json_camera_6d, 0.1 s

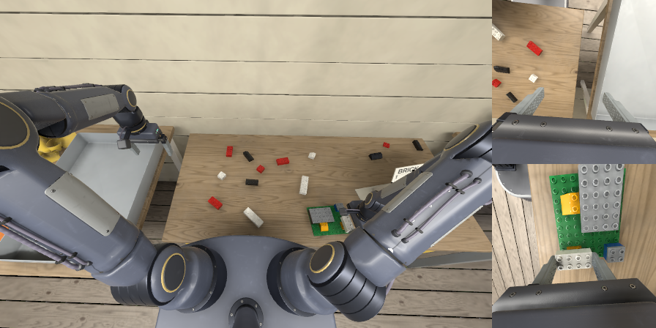R 433 251 778, 0 55 83, -8 -83 55, 62. L -333 -44 662, 0 55 83, -100 -2 1, 110. Base. Camera 835, 0 -55 -83
{"right": {"position": [0.433, 0.251, 0.778], "rotation": [-0.997, 0.067, -0.046, -0.081, -0.830, 0.551], "gripper": 0.062}, "left": {"position": [-0.333, -0.044, 0.662], "rotation": [-0.023, 0.833, -0.552, -1.000, -0.020, 0.012], "gripper": 0.110}, "base": [0.000, 0.000, 0.000]}

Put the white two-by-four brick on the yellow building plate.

{"right": {"position": [0.433, 0.252, 0.780], "rotation": [-0.997, 0.067, -0.047, -0.082, -0.830, 0.551], "gripper": 0.053}, "left": {"position": [-0.333, -0.044, 0.662], "rotation": [-0.023, 0.833, -0.552, -1.000, -0.019, 0.013], "gripper": 0.110}, "base": [0.000, 0.000, 0.000]}
